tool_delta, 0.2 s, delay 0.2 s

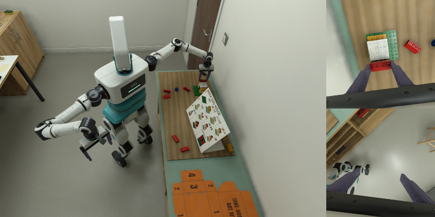R -328 1004 485, 0 100 0, -69 0 -72, 128. L 416 1223 1332, -1 100 0, -100 -1 -5, 62. Base. Camera 1336, 2 78 62, 100 -3 0

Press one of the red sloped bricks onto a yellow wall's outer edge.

R500500500 L500500512501500500490 B500500500
